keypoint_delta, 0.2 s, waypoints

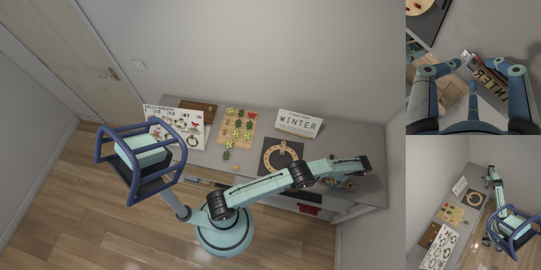R 483 1360 400, -31 95 7, 94 32 -14, 52, tips 0 -34 146, 29 17 147, -30 17 146. Base. Camera 2266, -15 87 47, 99 17 0

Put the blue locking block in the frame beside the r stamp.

R438474582522513437516497533t500500500i500499500m500500500 B500500500
